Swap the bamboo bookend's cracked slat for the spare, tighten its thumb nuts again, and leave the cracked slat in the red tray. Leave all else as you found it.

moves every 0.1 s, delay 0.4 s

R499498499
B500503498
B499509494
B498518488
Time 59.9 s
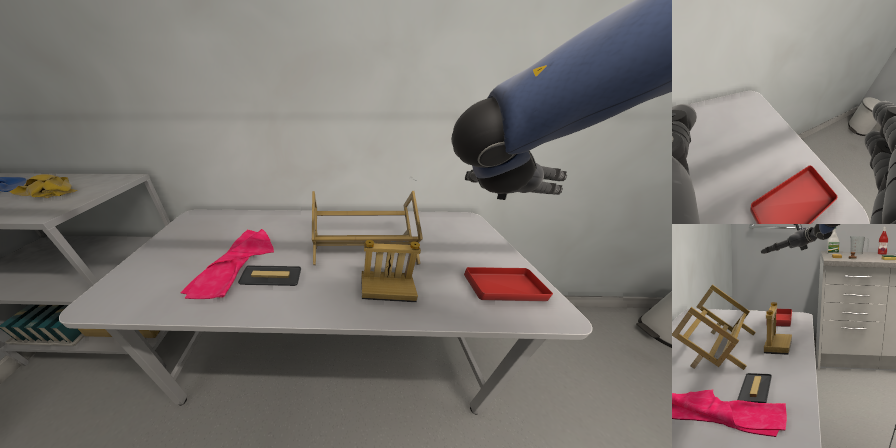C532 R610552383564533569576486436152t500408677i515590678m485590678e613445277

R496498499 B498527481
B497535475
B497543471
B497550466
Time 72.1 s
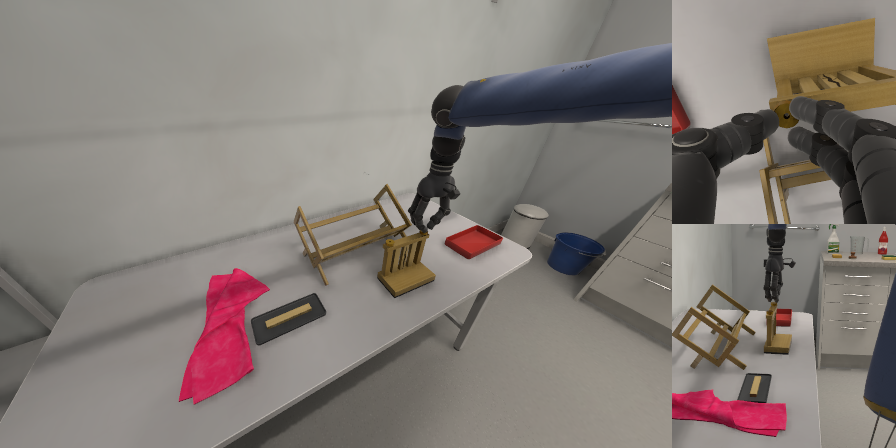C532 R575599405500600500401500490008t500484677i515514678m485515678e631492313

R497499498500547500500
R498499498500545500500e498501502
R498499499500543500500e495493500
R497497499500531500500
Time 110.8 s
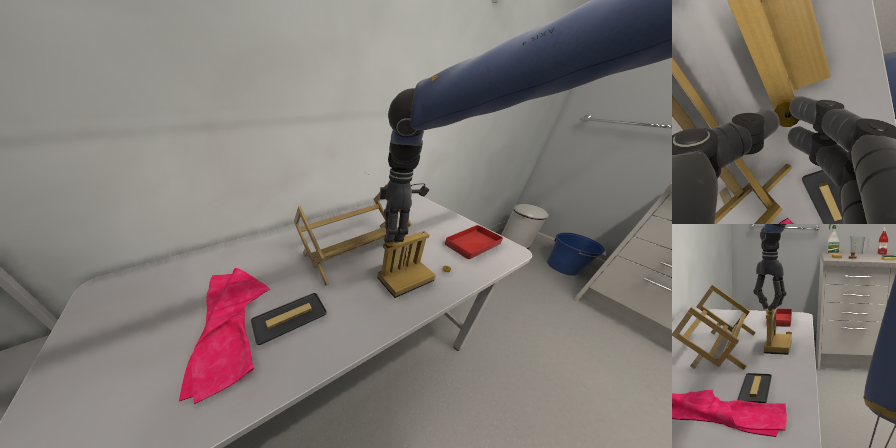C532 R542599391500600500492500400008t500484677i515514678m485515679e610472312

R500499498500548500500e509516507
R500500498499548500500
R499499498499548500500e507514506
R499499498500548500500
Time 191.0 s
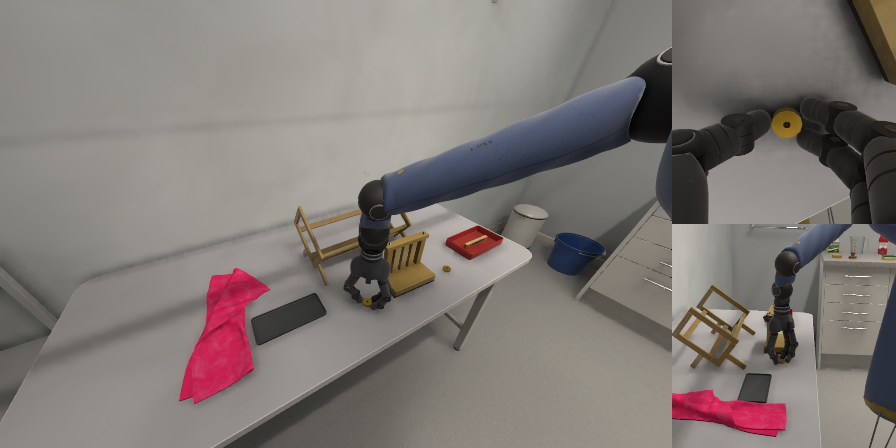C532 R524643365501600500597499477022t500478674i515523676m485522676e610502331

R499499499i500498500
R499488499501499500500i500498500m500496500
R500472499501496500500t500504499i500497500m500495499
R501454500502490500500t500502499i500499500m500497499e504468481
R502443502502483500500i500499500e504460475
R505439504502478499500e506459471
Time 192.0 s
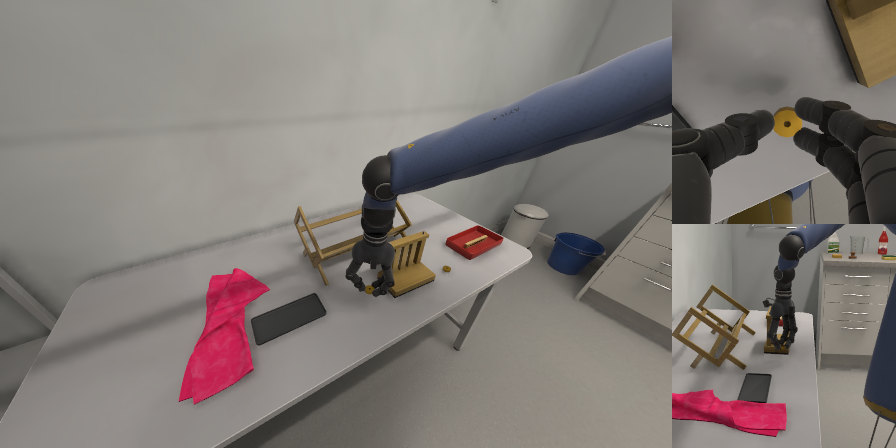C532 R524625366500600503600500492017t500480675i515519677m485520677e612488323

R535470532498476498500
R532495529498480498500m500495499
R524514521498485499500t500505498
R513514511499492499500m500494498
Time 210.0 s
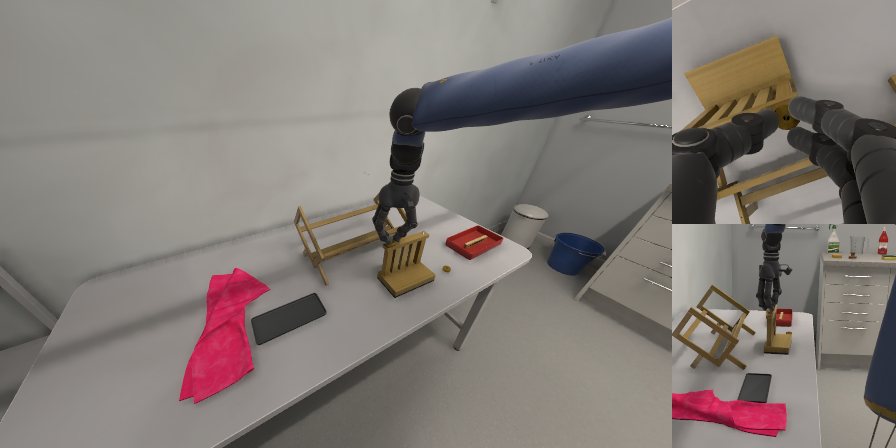C532 R543600390499600500400499507007t500484677i515513678m485514678e621488317

R499502498499536500500i500495498e501508504
R500497498498516500500i500495498e498497500
R500495498i500497499m500504502
Rm500501500
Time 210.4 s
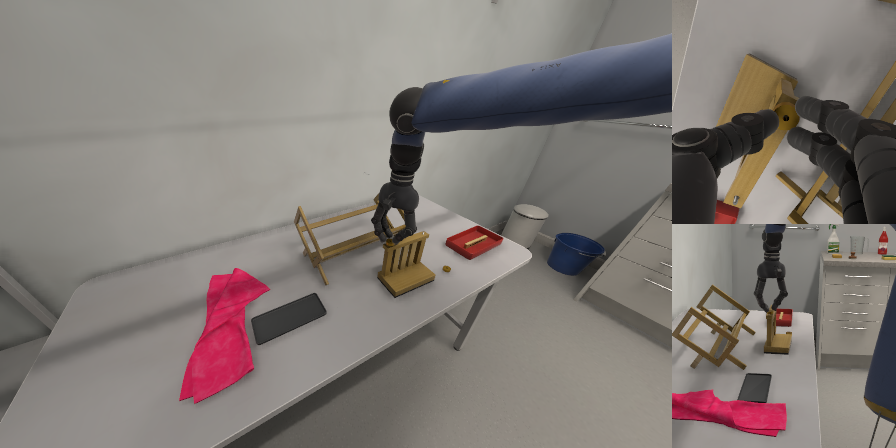C532 R543600390500600501430499572010t500484677i515520680m485514678e624493319

Rm500498498
Rm500497498
hold
R499499499501488499500
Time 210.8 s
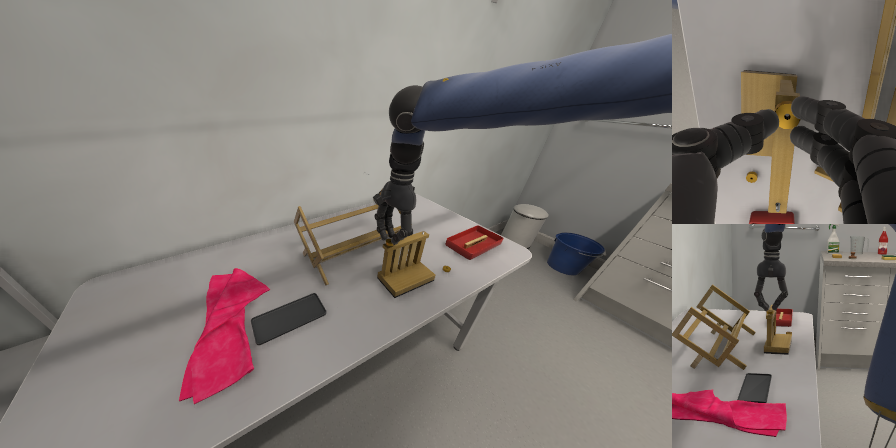C532 R543599389500600500456500590010t500484677i515516678m485517680e623493319

R500499500501469499500e496492497
R500499500500457500500
R499498500500453500500e495490496
R500499501500452500500
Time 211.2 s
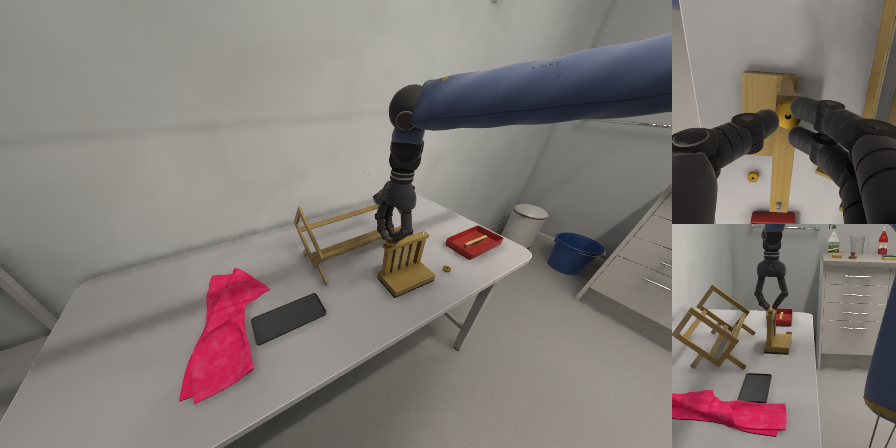C532 R543599389500600500454500589008t500484677i515515678m485515678e623493319

R499498501500452500500e493489497
R499499501500453500500
R498499501501453500500e493489497
R499499501501453500500
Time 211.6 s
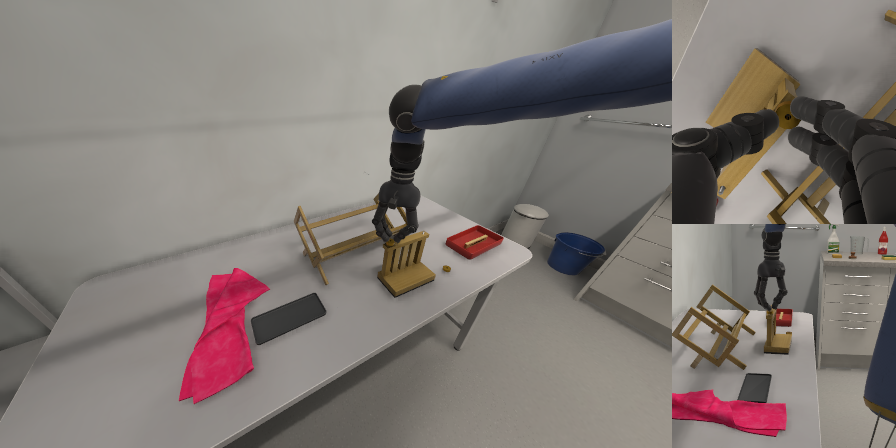C532 R543598389500600500409500542008t500484677i515515678m485515678e621488317

R499498500500453500500e491488496
R498499500500452500500
R497499500501451500500
R498499500501451500500e489486496
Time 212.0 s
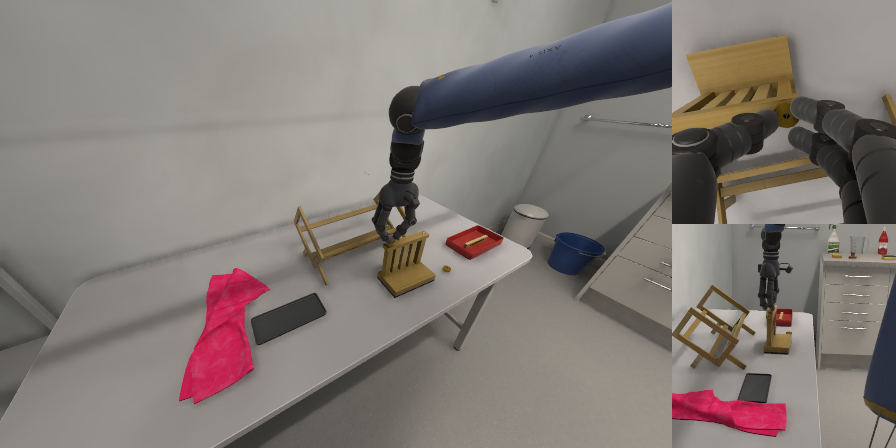C532 R543599390500600500404500472008t500484677i515515678m485515678e618482315

R498498500501451500500
R497498499500451500500
R498499499500451499500e486487496
R497499500501450500500
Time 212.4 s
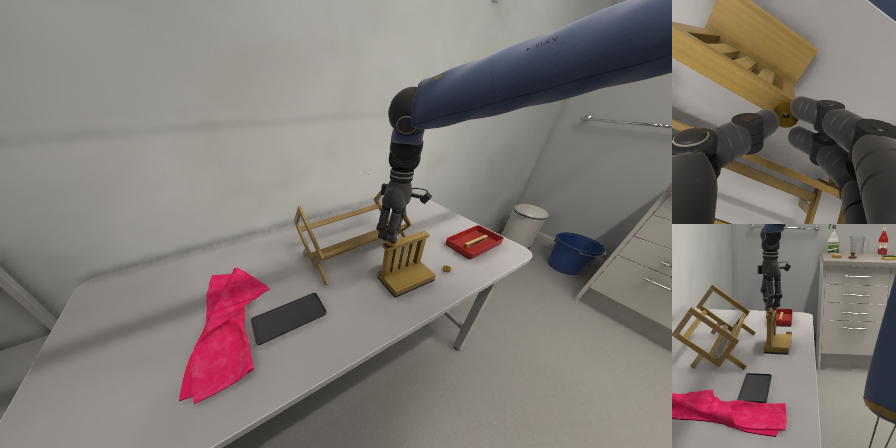C532 R543598391500600500449500414008t500484677i515515678m485515678e614477313

R497498499501451500500e487486494
R498499498500451500500
R498498498500451500500
R498499498500451500500e485487494
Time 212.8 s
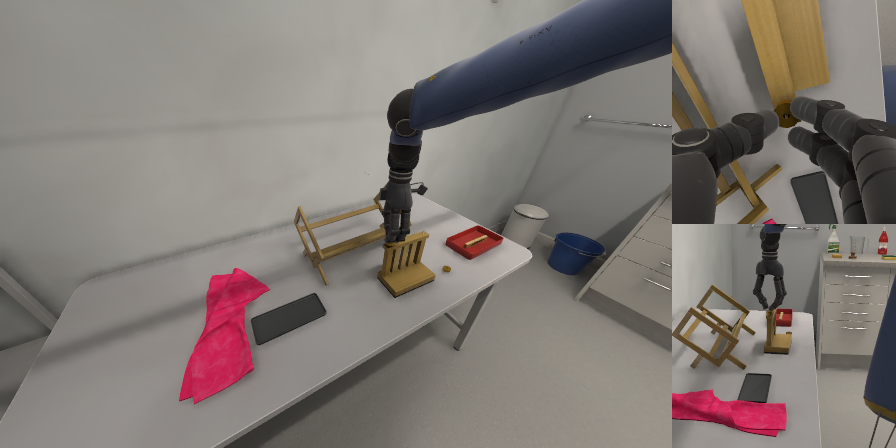C532 R542599391500600500522500402008t500484677i515515678m485515678e608470311

R498499498501450500500
R498498498501449500500
R499498498500449500500e482487494
R499499498500449500500
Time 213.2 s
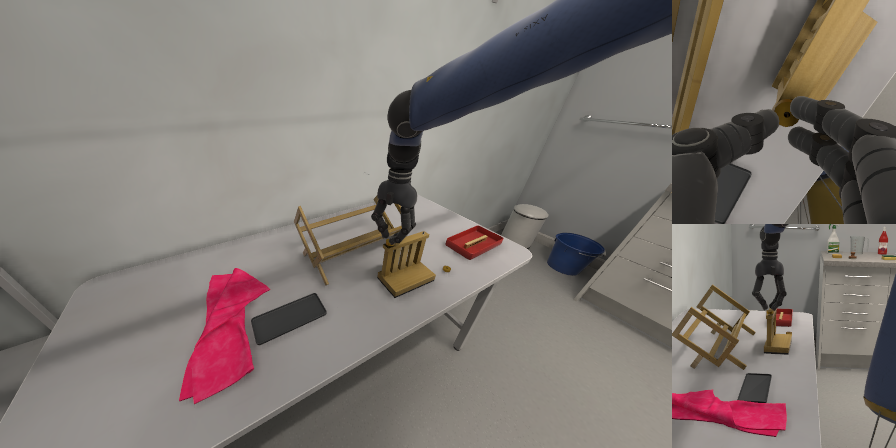C532 R542599390500600500583500444008t500484677i515515678m485515678e601463308

R499500498500454500500
R499505498500472500500
R499508499500496500500e512513510
R499506500500522500500e537531518
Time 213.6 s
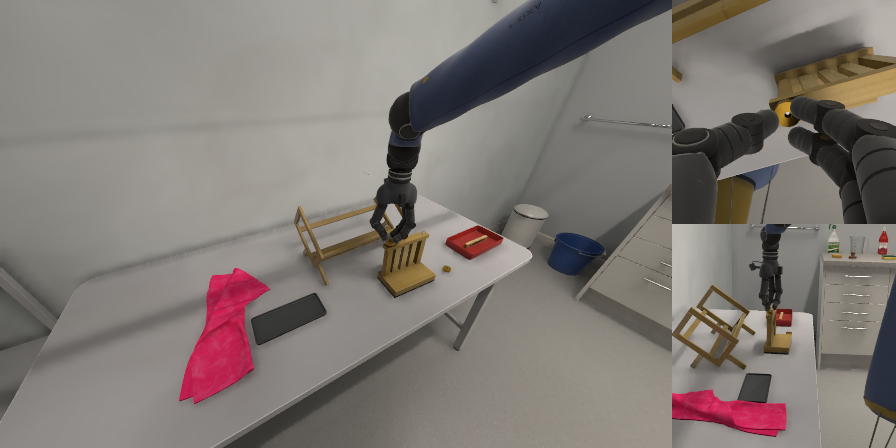C532 R542598390500600500598500518008t500484677i515515678m485515678e593456305

R499506501500542501500e539534519
R499506501500549501500
R497505500500550500500
R497505500499551500500i500504502
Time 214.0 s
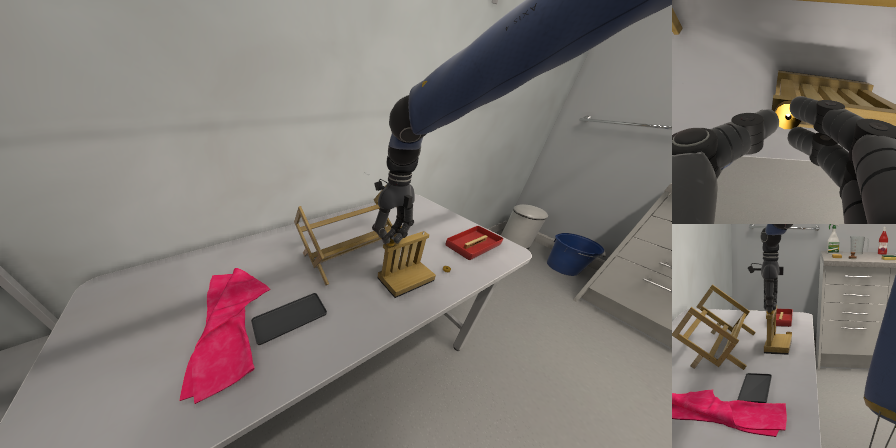C532 R542600390501600500590499544008t500484677i515514678m485515678e591455305

R498505500499551501500i500504502m500501502
R500505500500550501500m500501502e517520509
R500506500500551501500i500504502e515519508
R499505500500551500500m500502502
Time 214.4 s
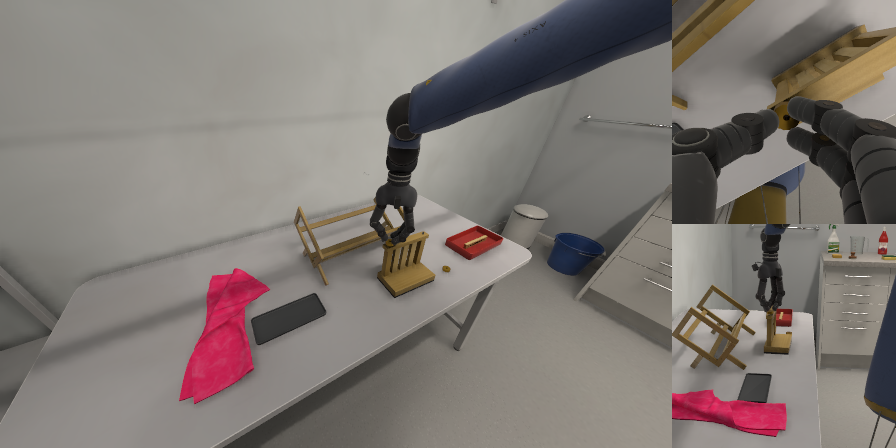C532 R542600391501600500596499474007t500484677i515513677m485514677e603465310

R500506500500550500500
R500506500500551500500i500505502
R501506499500551500500e514520508
R501506499500551500500i500506503m500503503e512518506
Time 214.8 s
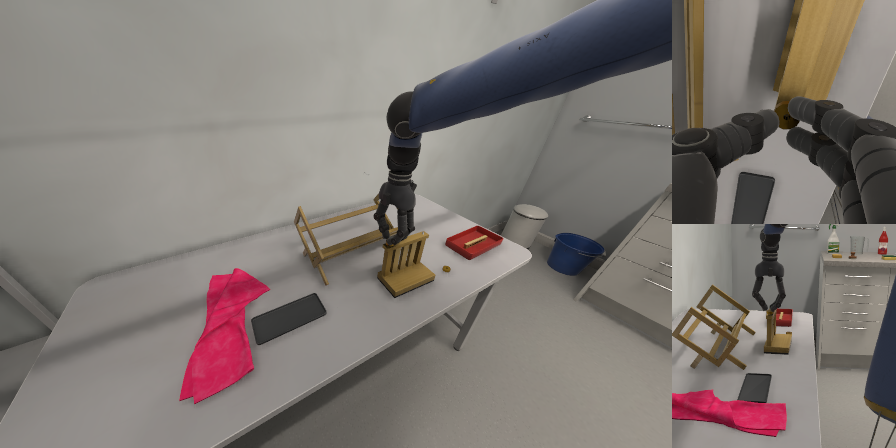C532 R542600391500600500552500415006t500484677i515513677m485513677e609472313

R501506499500549500500m500504503e508513504
R500506498500546499500e506510504
R500506498500544499500e507513506
R500506498500545499500i500507503e509516506
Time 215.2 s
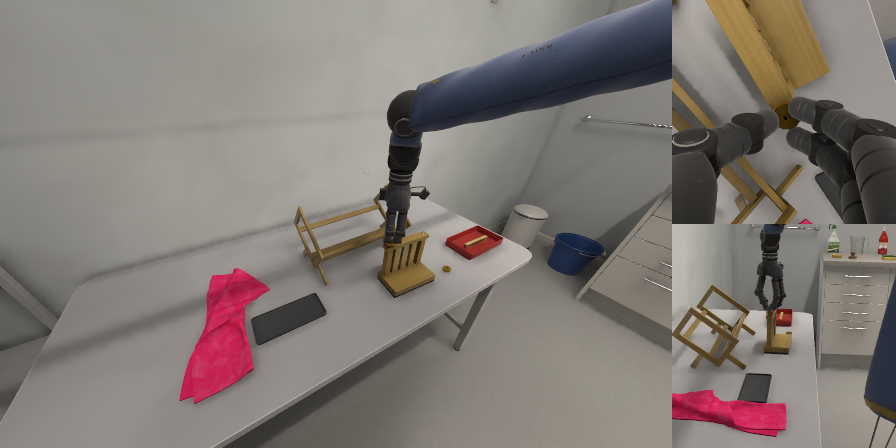C532 R543600391500600500479500402007t500484677i515513677m485513677e614479315

R501506498500547499500i500508503m500505503e509517506
R500506497500548499500m500506503e509518507
R500506497500548499500i500508503e508518507
R500506497499549500500i500508503e507517507
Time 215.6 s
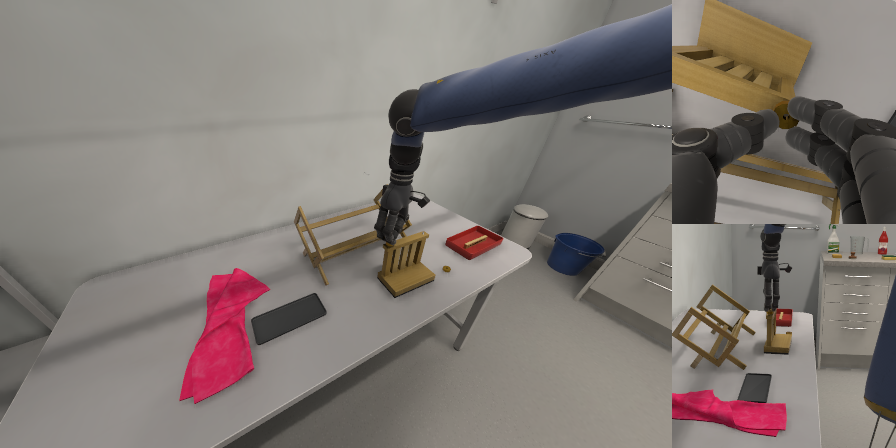C532 R543600391500600500422500438006t500484677i515513678m485513678e618483316

R499506497499549500500i500509503m500506502e506517507
R499506497499548499500e504517508
R498506497499549499500e504517508
R498506498499549500500e503517508
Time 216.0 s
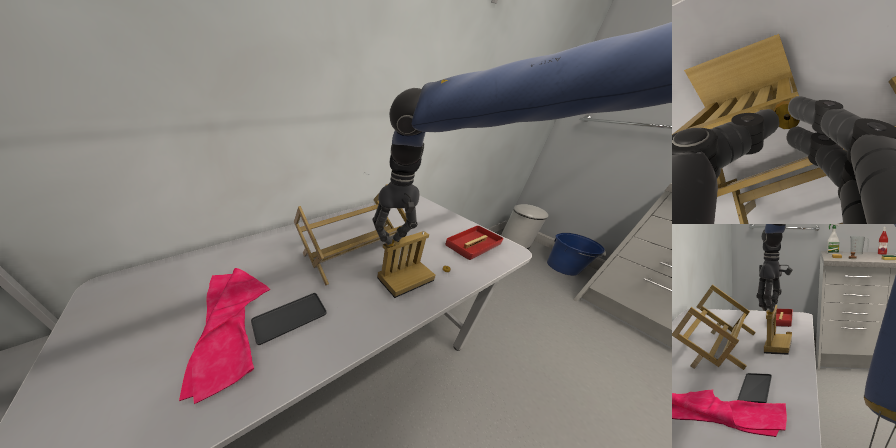C532 R543600390500600501400500505007t500484677i515513678m485514678e621488318

R498505498499545500500i500509503e503514506
R498500498499528499500e499504503
R499496499499510499500e496494499
R499496500e497494498
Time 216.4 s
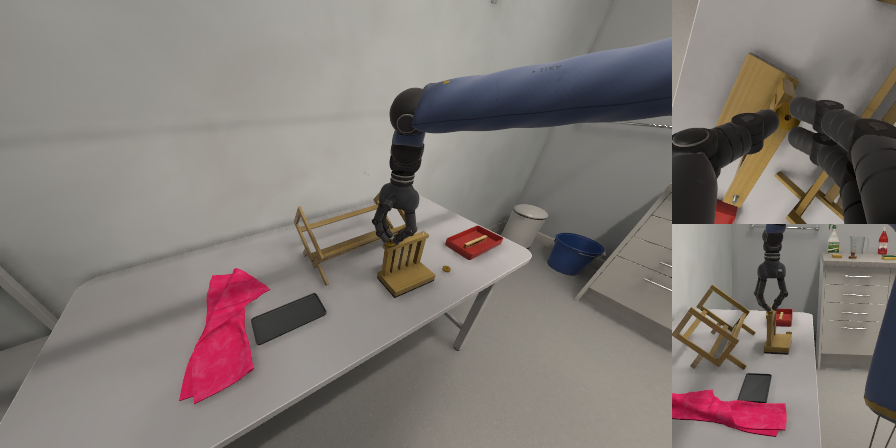C532 R543600390500600501429499571008t500484677i515514678m485515678e624494319

R499496499i500497499m500499500
Ri500494498m500496499
Ri500493498
R499499499500497500500m500497499
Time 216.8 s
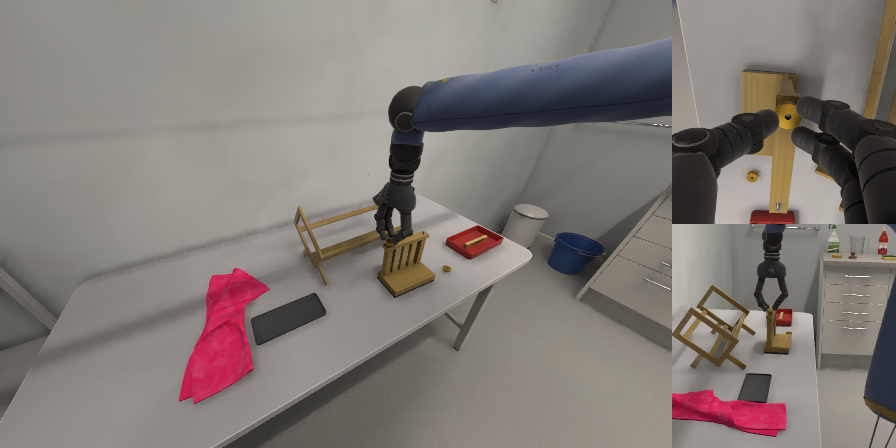C532 R543599389500600500456500590013t500484677i515521680m485519680e624494319

R499499500500481500500i500498499
R500499500500463500500m500499499e498494498
R500499500500455500500
R499499501500454500500e495490497
